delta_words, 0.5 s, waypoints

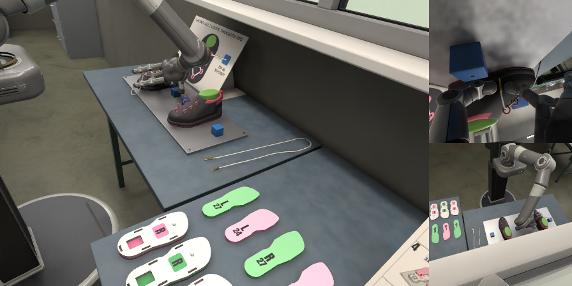R -188 483 1097, -54 67 50, -81 -27 -51, 13, tips 0 -19 158, 30 124 157, 0 17 160, -30 124 157. Base. Camera 532, 5 58 81, 100 -9 0

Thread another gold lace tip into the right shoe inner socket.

R left 2 down 2 away 2 cw 5 tipleft 6 close 1t500500500i500499501m500500500r500499501 B500500500
